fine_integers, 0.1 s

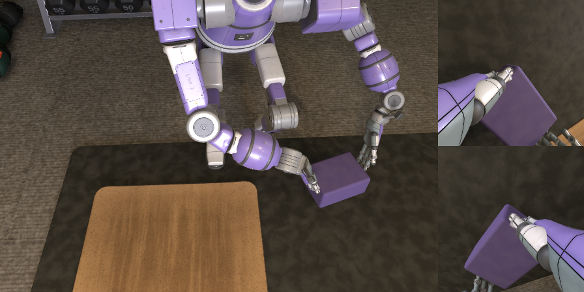R 302 269 219, -28 94 -17, -7 -20 -98, 30, tips 56 104 74, 27 143 97, 4 154 101, -18 144 98. L 237 373 219, 31 -90 -31, -20 -38 90, 29, tips 56 -104 74, 27 -143 97, 4 -153 102, -18 -144 98. Camera 1025 -157 1233, -65 5 -76, 10 99 -2
30192,26921,21874,-17451,-1482,3043,2963,5553,10380,7415,2683,14280,9718,428,15407,10078,-1760,14367,9822,23658,37311,21868,19074,144,4384,2936,5579,-10383,7404,2663,-14289,9748,418,-15348,10159,-1794,-14401,9838

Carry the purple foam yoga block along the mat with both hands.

30524,26618,22308,-17222,-1466,3049,2552,5638,10417,7420,2696,14078,9924,430,14786,10770,-1774,14218,10022,24306,36283,22015,18863,99,4377,2605,5632,-10389,7407,2686,-14138,9968,509,-14806,10709,-1755,-14275,10002
